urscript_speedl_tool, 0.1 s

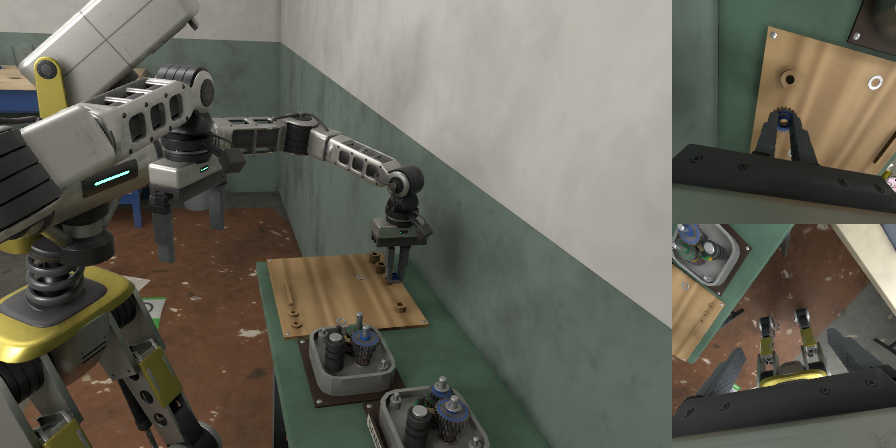R -188 333 690, 0 100 0, -37 0 -93, 110. L 160 552 1016, 0 100 -1, -97 0 -23, 17. Base. Camera 621, 2 40 92, 100 -5 0

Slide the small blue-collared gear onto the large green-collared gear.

speedl(in_tool([0.000, 0.000, 0.000, 0.00, 0.00, 0.00]), a=5) # right
rq_move(0) # right
speedl(in_tool([0.163, 0.132, -0.155, 0.00, 0.00, 0.00]), a=5) # left
rq_move(255) # left
set_base([0.000, 0.000, 0.00])
